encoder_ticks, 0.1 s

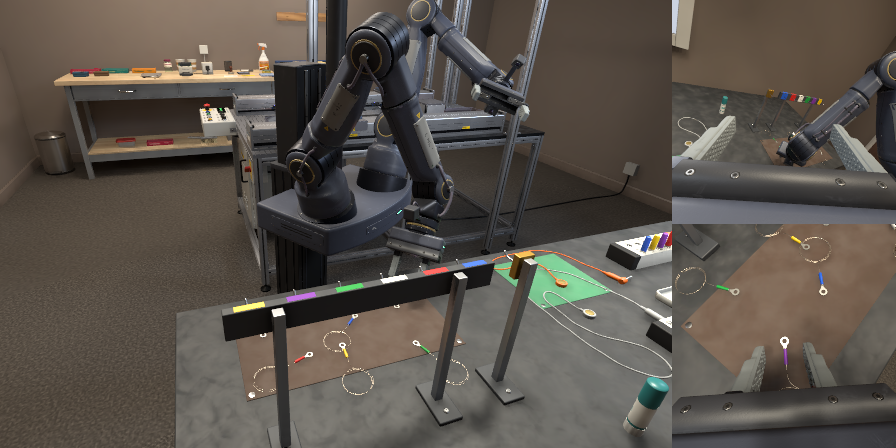R joints -8 37 -2 125 -78 58 -25, 382 -296 31, 9 -60 -79, -99 -15 0, 43. L joints 2 0 -4 123 79 64 74, 402 74 356, 35 -94 -7, -88 -35 32, 110. Torso joints 524. Camera 671 -926 525, -53 72 -46, 80 60 2
1961,2472,2028,3466,1155,2711,1764,43,2068,2053,2007,3443,2942,2780,2893,110,524

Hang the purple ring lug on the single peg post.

1964,2494,2022,3465,1139,2701,1786,14,2068,2053,2007,3443,2942,2781,2893,110,524
